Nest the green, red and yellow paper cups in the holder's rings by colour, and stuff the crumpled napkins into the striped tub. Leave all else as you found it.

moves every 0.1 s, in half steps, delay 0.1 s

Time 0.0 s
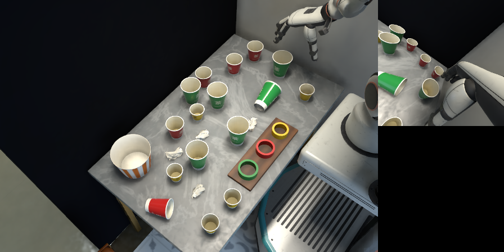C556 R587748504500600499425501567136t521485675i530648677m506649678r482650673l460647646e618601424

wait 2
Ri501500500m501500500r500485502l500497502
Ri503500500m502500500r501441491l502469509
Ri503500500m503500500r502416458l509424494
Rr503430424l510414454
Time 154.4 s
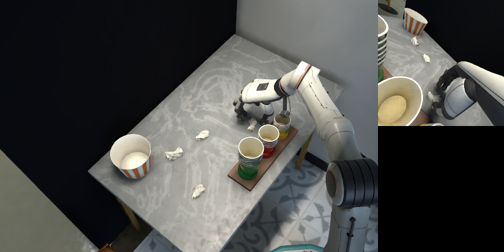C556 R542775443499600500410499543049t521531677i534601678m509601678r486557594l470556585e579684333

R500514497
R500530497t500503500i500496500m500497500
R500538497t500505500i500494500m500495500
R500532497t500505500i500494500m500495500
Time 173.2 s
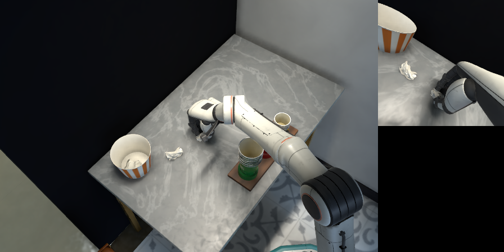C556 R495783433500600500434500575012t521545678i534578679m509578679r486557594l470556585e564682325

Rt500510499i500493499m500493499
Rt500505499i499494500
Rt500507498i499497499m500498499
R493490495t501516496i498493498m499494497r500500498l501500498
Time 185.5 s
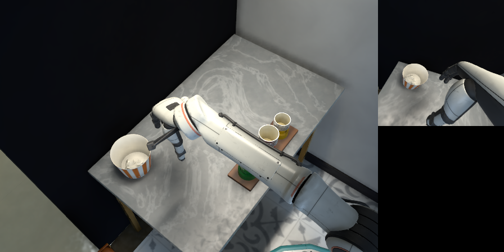C556 R475730395499600500453499588125t521493677i534639678m509640678r486557594l470555584e574675298

R510502497
hold
hold
hold
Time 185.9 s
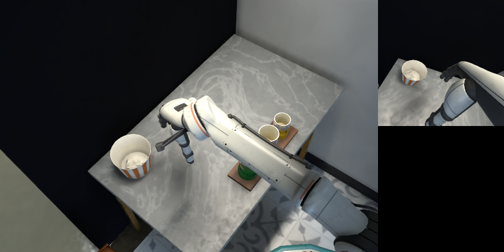C556 R478731395499600500453500588130t521491677i534642678m509642678r486557594l470555584e574674298

hold
hold
R500500500
hold
hold
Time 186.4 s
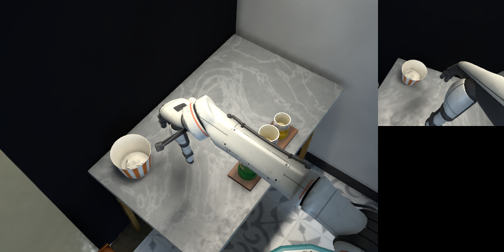C556 R478731395500600500453500588130t521491677i534642678m509642678r486557594l470555584e574675298

hold
hold
hold
hold
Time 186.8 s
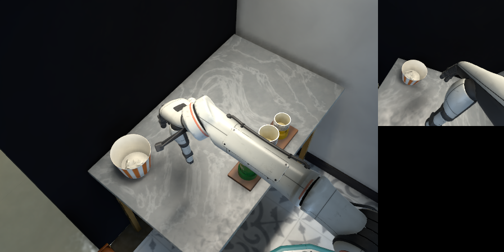C556 R477731395500600500453500588130t521491677i534642678m509642678r486557594l470555584e574675298

hold
hold
hold
hold
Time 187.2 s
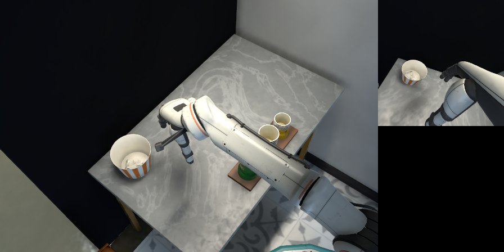C556 R477731395500600500453500588130t521491677i534642678m509642678r486557594l470555584e574675298

done
